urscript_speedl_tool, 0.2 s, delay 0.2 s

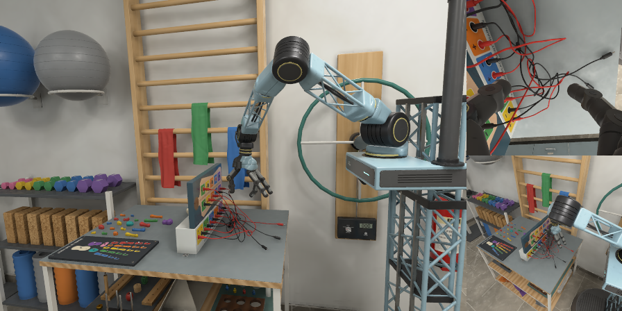R 33 375 1354, -9 100 1, 89 9 -45, 78, tips 0 -59 176, 30 124 157, 0 43 178, -30 125 157. Camera 1394, -1 15 99, 100 4 0

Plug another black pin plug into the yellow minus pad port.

speedl(in_tool([0.001, -0.057, 0.063, 0.18, -0.12, -0.21]), a=5)
rq_move(175)
set_thumb([0.000, 0.032, 0.000])
set_index([0.000, 0.000, 0.000])
set_middle([0.000, -0.033, 0.000])
set_ring([0.000, 0.000, 0.000])
